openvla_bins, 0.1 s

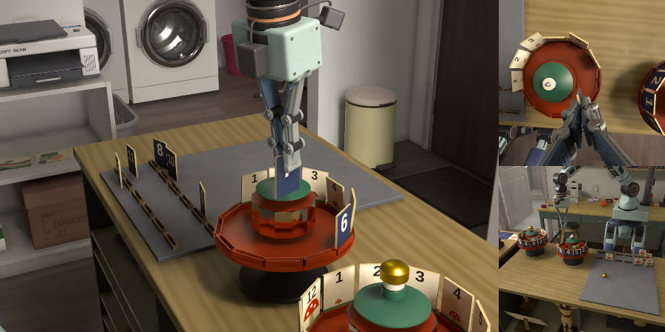R 49 -14 883, 11 87 48, 68 29 -67, 2. Base. Camera 582, -3 -91 -40

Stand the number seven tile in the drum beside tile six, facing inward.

138 138 125 128 142 134 0 128 128 128
